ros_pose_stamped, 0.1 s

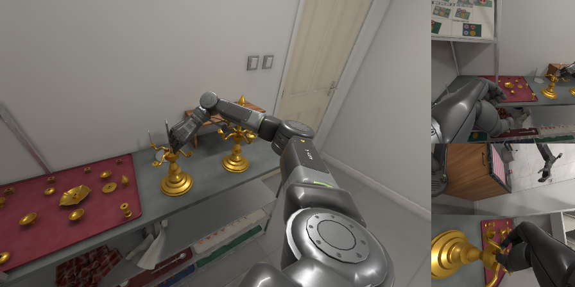R 520 -337 211, 52 23 -82, -34 94 5, 0, tips 15 36 124, 16 57 126, 7 45 62, -10 42 56, -22 42 51. L 302 319 365, 8 -70 -71, -98 10 -20, 40, tips 15 -20 124, 21 -74 125, 4 -74 125, -12 -75 122, -27 -77 109. Base. Head -47 33. Camera 61 -65 584, 56 -61 -56, -73 -68 2
right_pose: {position: {x: 0.5200, y: -0.3372, z: 0.2110}, orientation: {x: -0.155, y: 0.941, z: 0.075, w: 0.291}}
right_gripper: {position: 0.0000}
right_thumb: {thumb_x: 0.0153, thumb_y: 0.0365, thumb_z: 0.1243}
right_index: {index_x: 0.0160, index_y: 0.0568, index_z: 0.1258}
right_middle: {middle_x: 0.0067, middle_y: 0.0453, middle_z: 0.0622}
right_ring: {ring_x: -0.0101, ring_y: 0.0424, ring_z: 0.0560}
right_little: {little_x: -0.0221, little_y: 0.0421, little_z: 0.0507}
left_pose: {position: {x: 0.3018, y: 0.3185, z: 0.3649}, orientation: {x: 0.594, y: -0.710, z: 0.315, w: 0.210}}
left_gripper: {position: 0.0395}
left_thumb: {thumb_x: 0.0152, thumb_y: -0.0197, thumb_z: 0.1240}
left_index: {index_x: 0.0210, index_y: -0.0743, index_z: 0.1251}
left_middle: {middle_x: 0.0041, middle_y: -0.0742, middle_z: 0.1250}
left_ring: {ring_x: -0.0124, ring_y: -0.0749, ring_z: 0.1216}
left_little: {little_x: -0.0275, little_y: -0.0767, little_z: 0.1089}
base: {forward: 0.0000, left: 0.0000, turn_left: 0.000}
head: {pan: -0.819, tilt: 0.577}

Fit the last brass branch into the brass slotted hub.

right_pose: {position: {x: 0.5196, y: -0.3372, z: 0.2076}, orientation: {x: -0.155, y: 0.941, z: 0.075, w: 0.290}}
right_gripper: {position: 0.0003}
right_thumb: {thumb_x: 0.0192, thumb_y: 0.0657, thumb_z: 0.1106}
right_index: {index_x: 0.0222, index_y: 0.0255, index_z: 0.1094}
right_middle: {middle_x: 0.0066, middle_y: 0.0453, middle_z: 0.0621}
right_ring: {ring_x: -0.0106, ring_y: 0.0419, ring_z: 0.0567}
right_little: {little_x: -0.0217, little_y: 0.0421, little_z: 0.0506}
left_pose: {position: {x: 0.3017, y: 0.3185, z: 0.3650}, orientation: {x: 0.594, y: -0.710, z: 0.315, w: 0.210}}
left_gripper: {position: 0.0396}
left_thumb: {thumb_x: 0.0153, thumb_y: -0.0195, thumb_z: 0.1241}
left_index: {index_x: 0.0210, index_y: -0.0744, index_z: 0.1251}
left_middle: {middle_x: 0.0041, middle_y: -0.0743, middle_z: 0.1251}
left_ring: {ring_x: -0.0124, ring_y: -0.0746, ring_z: 0.1216}
left_little: {little_x: -0.0274, little_y: -0.0773, little_z: 0.1089}
